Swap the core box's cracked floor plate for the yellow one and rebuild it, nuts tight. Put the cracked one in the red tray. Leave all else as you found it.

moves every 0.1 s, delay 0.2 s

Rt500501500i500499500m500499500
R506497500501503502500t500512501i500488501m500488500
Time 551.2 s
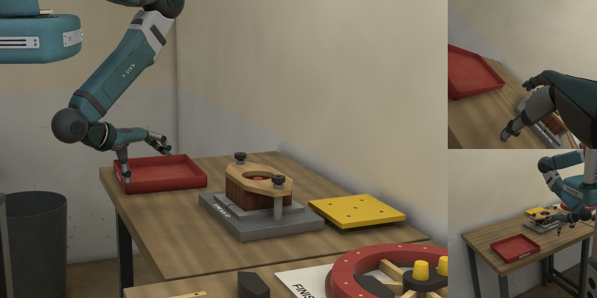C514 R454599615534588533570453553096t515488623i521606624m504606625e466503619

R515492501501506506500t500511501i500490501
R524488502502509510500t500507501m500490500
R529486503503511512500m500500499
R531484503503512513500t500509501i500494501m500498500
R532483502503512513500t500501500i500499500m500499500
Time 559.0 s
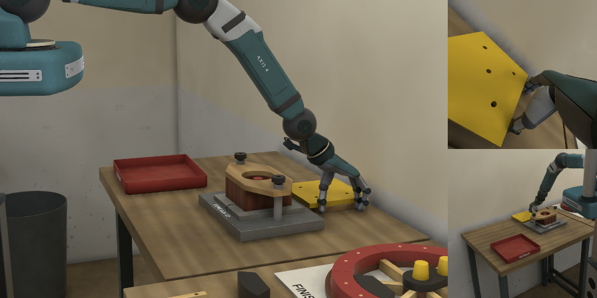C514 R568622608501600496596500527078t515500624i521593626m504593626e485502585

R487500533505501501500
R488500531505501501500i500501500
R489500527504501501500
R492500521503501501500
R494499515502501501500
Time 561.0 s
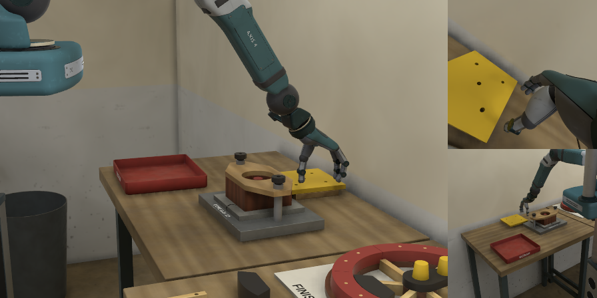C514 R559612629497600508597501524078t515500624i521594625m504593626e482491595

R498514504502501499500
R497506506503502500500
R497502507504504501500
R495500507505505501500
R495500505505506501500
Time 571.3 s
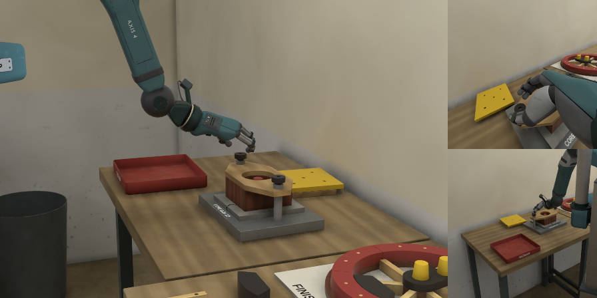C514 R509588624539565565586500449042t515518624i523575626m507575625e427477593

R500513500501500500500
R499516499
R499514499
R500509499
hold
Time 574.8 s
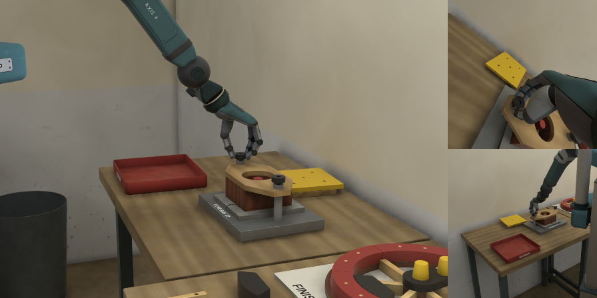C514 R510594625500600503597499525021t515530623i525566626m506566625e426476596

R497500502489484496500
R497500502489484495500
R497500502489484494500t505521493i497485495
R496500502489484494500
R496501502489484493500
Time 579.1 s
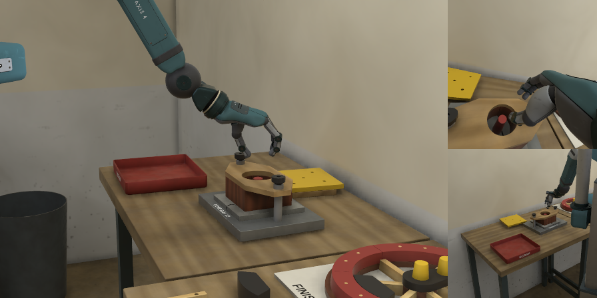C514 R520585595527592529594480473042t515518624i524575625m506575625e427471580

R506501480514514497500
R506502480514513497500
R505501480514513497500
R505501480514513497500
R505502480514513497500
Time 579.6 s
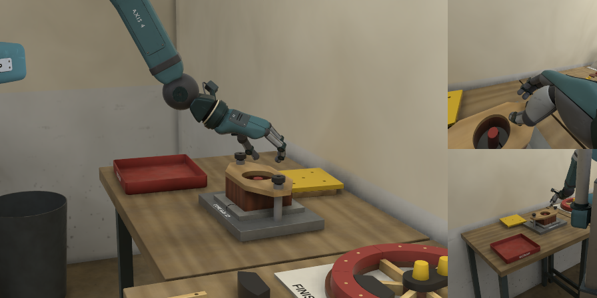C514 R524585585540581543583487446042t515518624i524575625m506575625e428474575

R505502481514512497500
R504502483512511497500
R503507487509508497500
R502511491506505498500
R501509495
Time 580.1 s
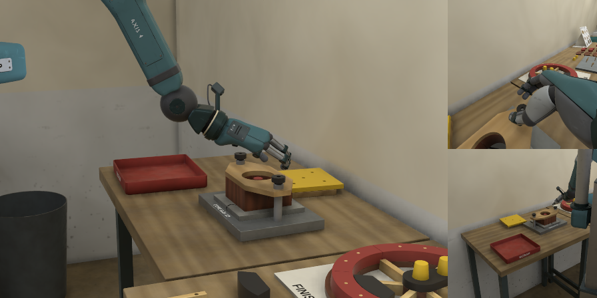C514 R527585577554567551570498428042t515518624i524575625m506575625e430478571

hold
hold
hold
hold
R501506500
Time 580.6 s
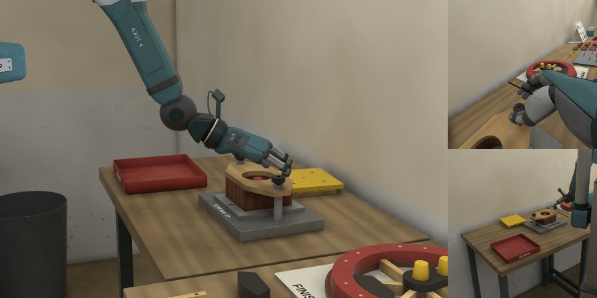C514 R527588575556565552568500426042t515518624i524575625m506575625e430482569

R501512501
R500516501
R500515500
R500509500
hold
hold
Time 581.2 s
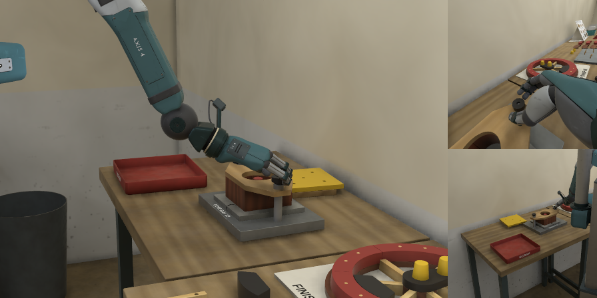C514 R527594575556565552568500426042t515518624i524575625m506575625e431487570

Rt500506500i500494500m500494500
Rt500512500i500488500m500488500
Rt500512500i500488500m500488500
Ri500495500m500493500
Rt501503498i499498498m500499498
Rt501513495i498494497m500495496
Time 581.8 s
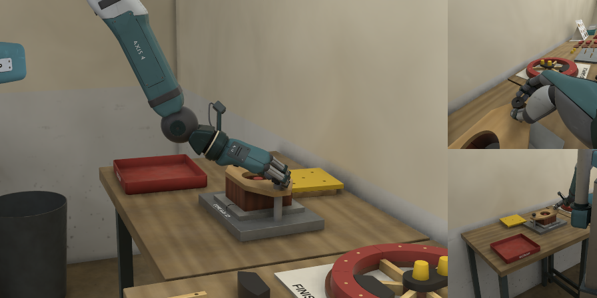C514 R528594575556565552568500426025t515527625i524568626m506568626e431488569

Rt502522492i498489496m499490495
R499500500i498488497
R499500500500500501500t502521493i498486497m499487496
R500499500495497505500
R501498501491493509500
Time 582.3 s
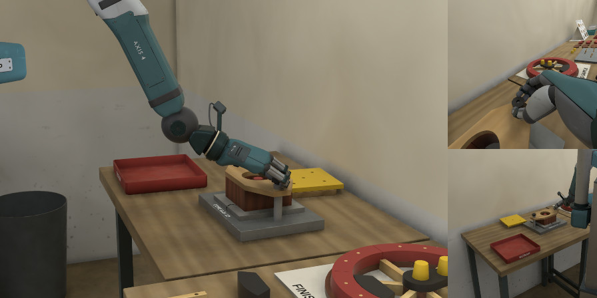C514 R528595575556565552568500426023t515529623i524568625m506568625e431488570

R501497501488491511500i498487496m500489496
R502497502488490512500t501519494i498489497m501491497
R502498502488489511500t502520493i498488496m501490496
R502498502488489510500t502522493i498487496
R502498502488488509500m500489495
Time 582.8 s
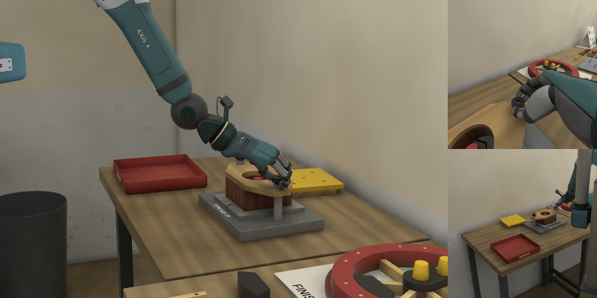C514 R528594575540579546576500434022t515529624i524567625m506566625e431484570

R501498502488487508500
R501499502488486507500
R501499502488486506500
R501499502488486505500
R501499502488485505500
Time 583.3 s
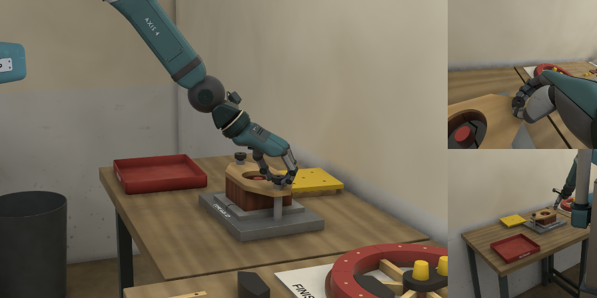C514 R528594576518592534588500452022t515530624i524567625m507566625e431483570

R501499502488485504500
R501499502489485503500
R500499502489485502500
R500499503489484502500
R500500503488484501500
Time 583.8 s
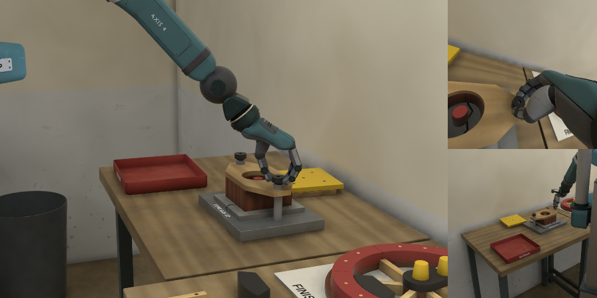C514 R528594576504599516597500477021t515530624i524567625m507566625e431484571

R500500503489484501500
R499500502489484500500
R499500502489484499500
R499500502489484498500
R498500502489484498500
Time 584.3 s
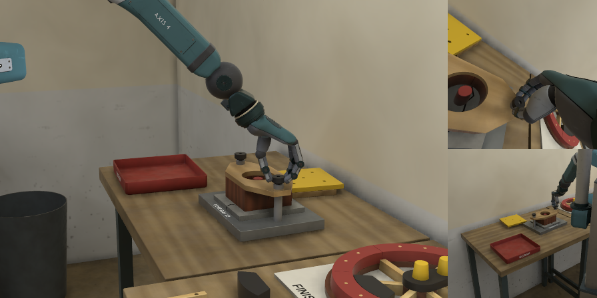C514 R528594576500600497600500505021t514530624i524566625m507567625e431486573

R498500502489484498500
R498500502489485497500
R497500502488485496500
R497500502489486495500
R498500502493491497500
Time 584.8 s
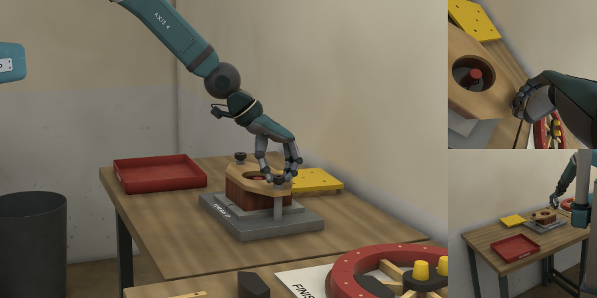C514 R528594576507597478595500532021t514530624i524566625m507567625e431485574

hold
R499500500499499499500t505521492i499489497m499488495
hold
R499500500500500500500
hold
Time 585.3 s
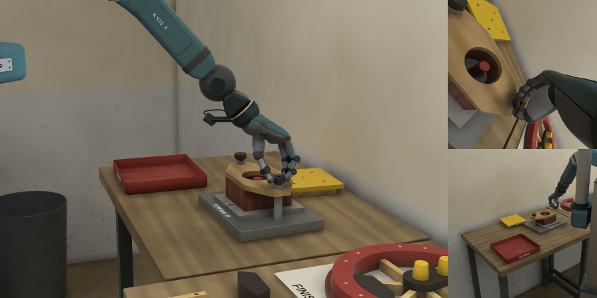C514 R528594576515594469590500544021t513530624i524566625m506567625e431484575

hold
Rt504516495i499492498m500491496
Rt501506499i499497500m500497499
Rt500499500i500501500m500501500
Rt500497500i500503500m500503500
Rt500495500i500505500m500505500
Rt501492500i500508500m500506499
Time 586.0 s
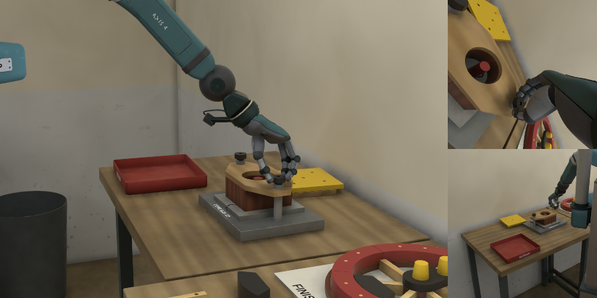C514 R528594577515594469590500544024t513528624i524567625m506568626e431484575

Ri500505500
Rt501496501m501502500
R500497500
R500485500
R499474500t501500500
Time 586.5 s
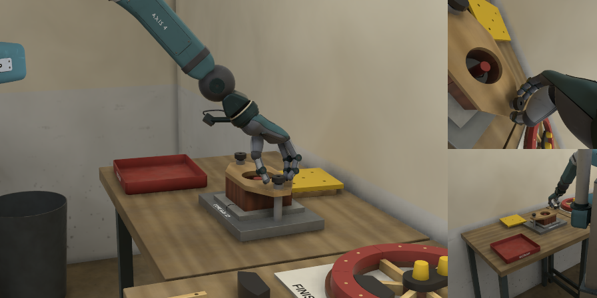C514 R528594577515594469590500544038t514520624i524574625m506574625e431484575

R499478500
hold
hold
Ri499500501
hold
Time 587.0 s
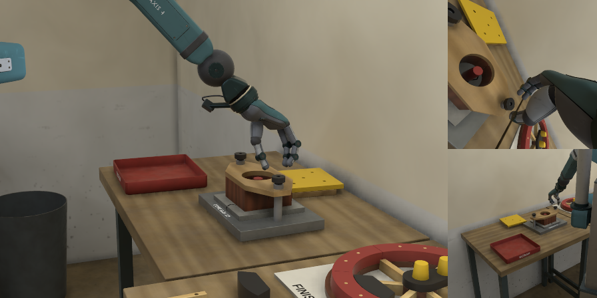C514 R528586577515594469590500544038t515520624i524574625m507574625e429477575

Rt500497501i499504502m499495498
Rt500487502i497515502m498483487
Rt500476501i495525500m499471467
Rt500473498i494526497m500476458
Rt500480497i494517496m501488464
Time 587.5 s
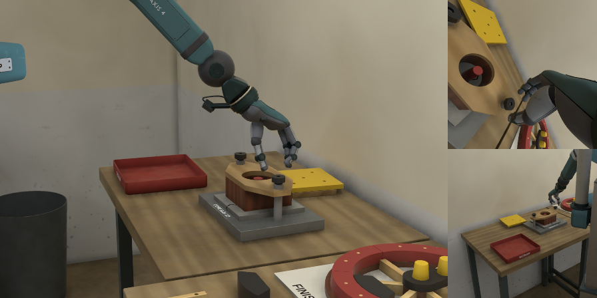C514 R528587577515594469590500544045t515513626i522583628m505562618e429478575

hold
Rm501499492
Rm500500497
R500499500t500509501i499495501
R500494499501502500500t500516501i499488501m500500499
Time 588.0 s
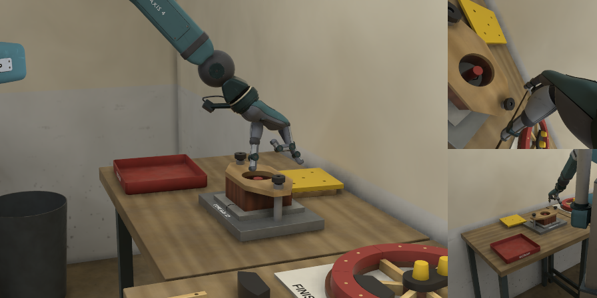C514 R528587577515594469590500544070t515489623i515605624m506543575e429478575

R500489499503504501500i500488501
R500491499506507501500t500511500i500487500
R500496499508510502500t500512500i500488500
R501500498510513502500t500513500i500488500
R501500497511514503500t500506500i500489500
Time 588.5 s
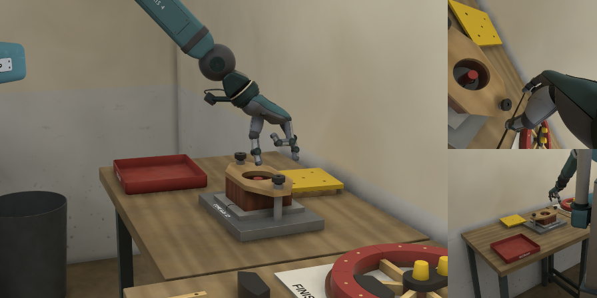C514 R528584577512596474593499537046t515505624i515589625m506543574e429475575

R501499497511514503500t500503500i500495500
R501499498510514502500t500502500i500496500
R500499498510514502500
R500501498509513502500t501500500i500497500
R501508498507510502500t501509499i501489499m500500498
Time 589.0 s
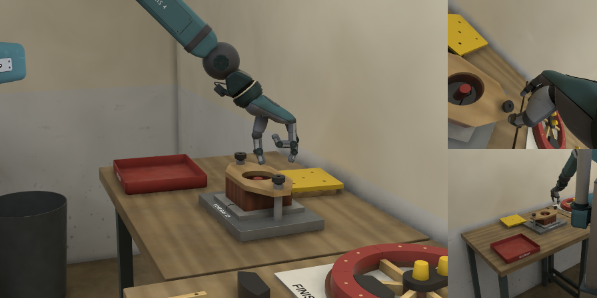C514 R528584576503599490599498513030t515515624i515577625m506543574e429476573

R501515499505507501500t500504500i500495500m500500499
R500512500t500501500i500502500m500500501
R500504500501501500500
hold
hold
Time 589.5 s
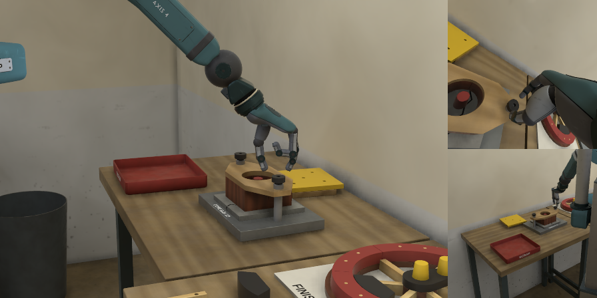C514 R528588576500600500600500500023t515519624i515573625m506543574e430480572

R499512499t500499500
R498522499
R495518500
R493506501
R490499506
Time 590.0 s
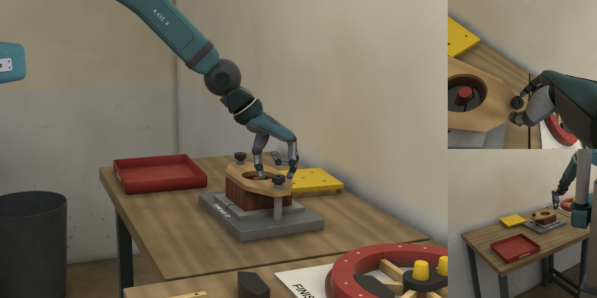C514 R527594576500600500600500500027t515518624i515576625m506543575e431484572

R488500511500498500500
R486500512
R483500508i501492500
R481500501i501490500
R481500494i500489499
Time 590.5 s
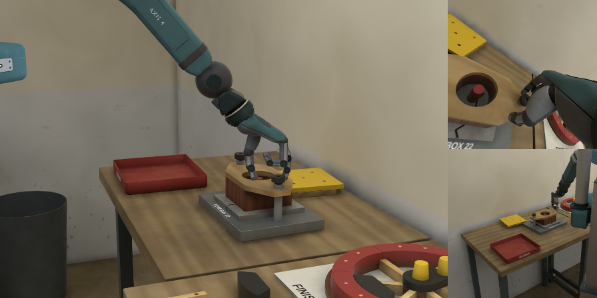C514 R523594580501600500600499502030t515518624i515583626m506543575e430480574

R486500488500502500500i499491499
R491500484i499496499
R499500484500503500500i500502500
R504500485500503501500i500504501
R510500488
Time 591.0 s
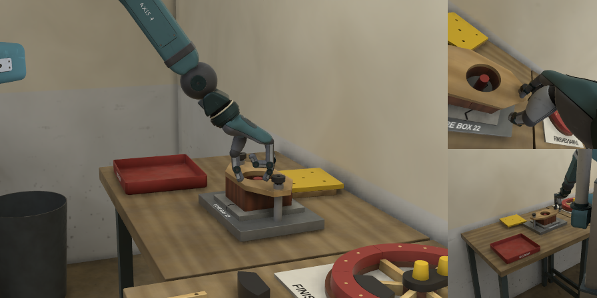C514 R516594576501600500600499500025t515517624i515572625m506543575e429475573

R515500492500501500500
R517500498i500504500
R517500503
R511500505500499500500i500507500
Ri500506500
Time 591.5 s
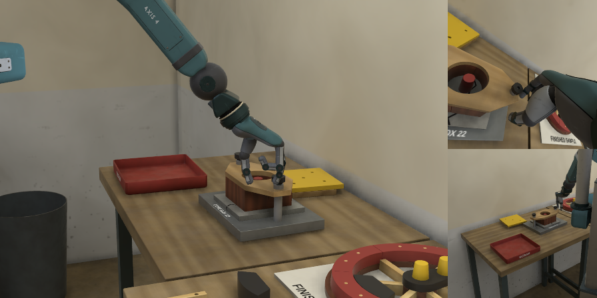C514 R522594571500600500600500497025t515518624i515573625m506543575e430479570

R501500503
hold
hold
R503500508500498500500i501500500
R504499514i501499501
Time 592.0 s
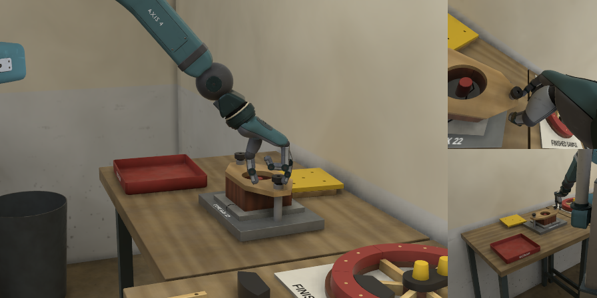C514 R524594572500600500600500497028t515518624i514579625m506543575e430481571

R501500518500497500500i502498501
R495500518500497500500i502495500
R488500514i502493500
R483500509500498500500i501491499
R481500502500499500500i501489499
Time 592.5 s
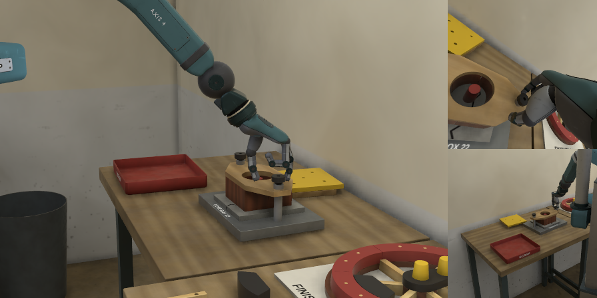C514 R524594579500600500600500501031t515517624i515583626m506543575e430482573

R481500496i500488499
R486500489500502500500i499491499
R491500485500503501500i499498500
R498500484500503501500i499503500
R504500485500503500500i499505501
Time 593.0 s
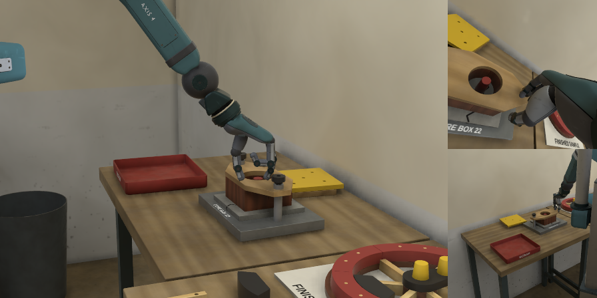C514 R516594577501600500600499501025t515517624i516571625m506543575e429476573

R510500488
R515500492500501500500
R517500499i500503500
R517500505500499500500i500506500
R514500511500498500500i500506500
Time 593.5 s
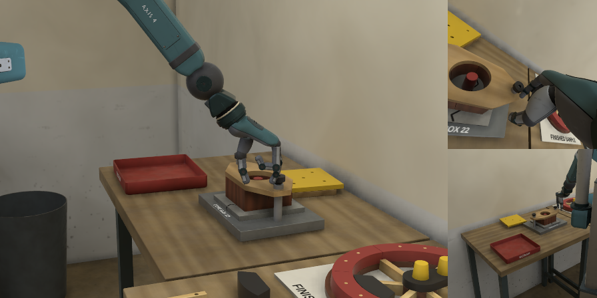C514 R520594571500600500600500497025t515518624i515572625m506543575e429477570

R509500515500497500500i500505500
R501500518500497500500i501502500
R495500518500497500500i502498500
R488500515i502495500
R483500510500498500500i502492500
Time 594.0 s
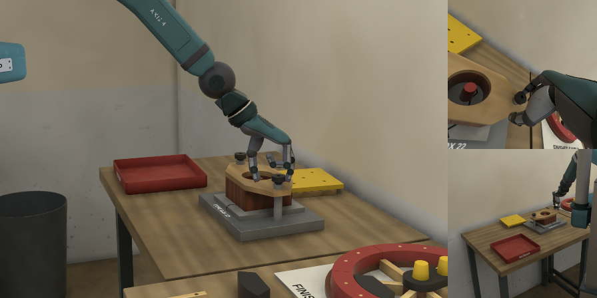C514 R525594577500600500600500500031t515518624i514584625m506543575e430482572

R481500503500499500500i501490500
R481500496500500500500i500488500
R486500489500502500500i499489500
R491500485500503500500
R498500484500503501500i499501500
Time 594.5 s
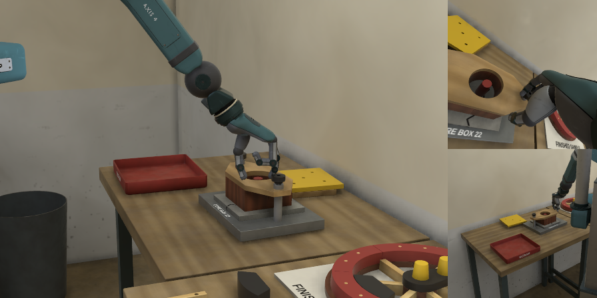C514 R517594579500600500600500502027t515517624i516576625m506543575e429476574

R504500485500502501500i499504500
R510500488500502500500
R515499492
R517500498i500504500
R517500505500499500500
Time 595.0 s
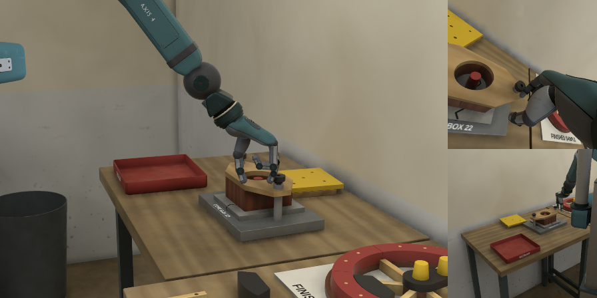C514 R518594572500600500600500497025t515518624i515573625m506543575e429476571

R513500511500498500500i500506500
R509500516500497500500
R502500519500497500500i502502500
R495500520500497500500i502498500
R488500515500497500500i502495500
